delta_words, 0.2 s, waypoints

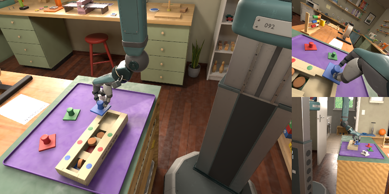R -184 467 530, -22 96 -17, -85 -10 51, 9, tips 15 29 124, 15 62 126, 6 44 69. Base. Camera 568, -2 64 76, 100 2 0

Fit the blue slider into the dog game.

R right 22 down 6 near 27 tipaway 1 ccw 4 close 9t501504499i501497499m500500500 B500500500
